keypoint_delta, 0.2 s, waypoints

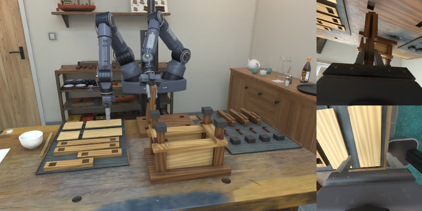R -286 485 1212, 0 100 0, -18 0 98, 103. L -30 349 1126, 14 71 -69, 94 12 31, 26. Base. Camera 562, 0 34 94, 100 0 0

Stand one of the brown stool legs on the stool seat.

R500500500500500500500500500 L476512502473493487520504507 B500500500
